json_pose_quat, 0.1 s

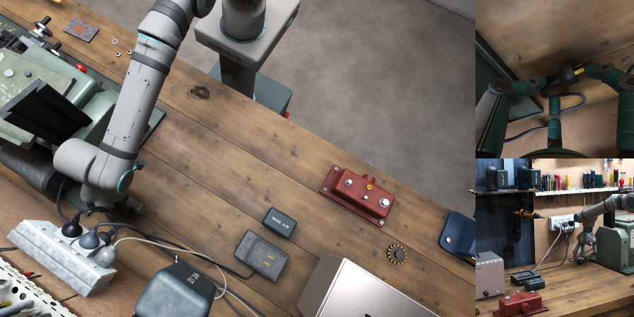R 35 -755 47, 0 -22 -98, 61 -77 17, 59, tips 0 -27 179, 56 32 179, -23 13 179. Camera 394 -645 867, -14 23 -96, 85 53 0
{"arm": {"position": [0.035, -0.755, 0.047], "rotation": [0.104, 0.940, 0.323, -0.038], "gripper": 0.059, "thumb": [0.000, -0.027, 0.179], "index": [0.056, 0.032, 0.179], "middle": [-0.023, 0.013, 0.179]}}

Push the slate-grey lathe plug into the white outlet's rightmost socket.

{"arm": {"position": [0.035, -0.760, 0.028], "rotation": [0.106, 0.940, 0.323, -0.039], "thumb": [0.000, -0.026, 0.179], "index": [0.057, 0.033, 0.179], "middle": [-0.024, 0.013, 0.179]}}
